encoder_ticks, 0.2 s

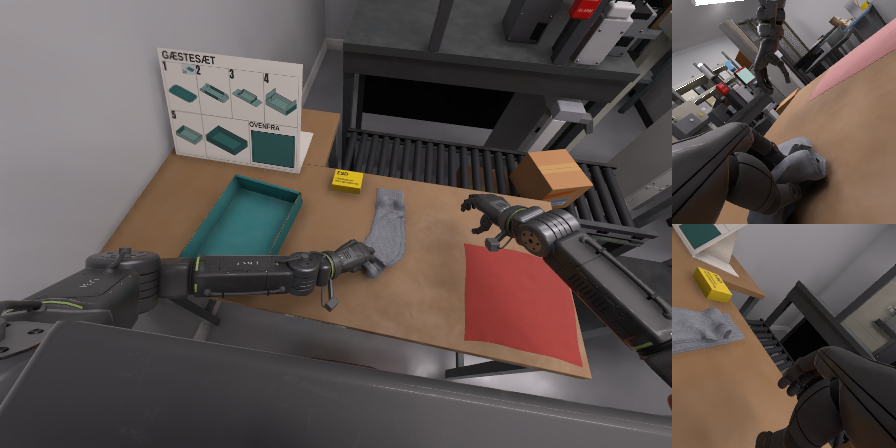R joints 16 54 -36 101 42 -35 14, 528 -267 893, 19 7 -98, 91 36 20, 47, tips 13 10 104, 18 69 105, 3 69 106, -11 69 102, -23 71 92. L joints 32 35 -86 100 -24 -22 70, 405 -25 817, 27 -33 -91, -57 71 -42, 5, tips 14 -32 104, 18 -50 106, 3 -50 106, -11 -44 103, -23 -45 92. Torso joints 818. Base. Head 8 59. Camera 120 9 1473, 51 8 -86, 14 -99 0
2232,2657,1643,3194,2528,1645,2205,47,13,10,104,18,69,105,3,69,106,-11,69,102,-23,71,92,2417,2442,1066,3183,1770,1796,2843,5,14,-32,104,18,-50,106,3,-50,106,-11,-44,103,-23,-45,92,818,0,0,2048,2142,2718

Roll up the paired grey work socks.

2233,2657,1643,3194,2529,1645,2204,47,13,9,104,18,69,105,3,68,105,-10,69,102,-23,71,92,2467,2438,1019,3191,1838,1763,2823,0,13,-36,103,18,-45,104,4,-47,104,-11,-43,102,-23,-44,92,818,0,0,2048,2142,2718
